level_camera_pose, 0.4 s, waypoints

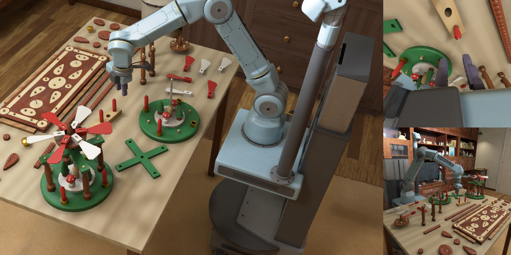R -159 1044 1252, 1 100 0, -63 1 77, 27. Base. Camera 1163, 5 69 72, 100 -8 0
R460761563501600500437501577027 B500500500

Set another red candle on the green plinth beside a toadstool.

R453764563500600500437501578027
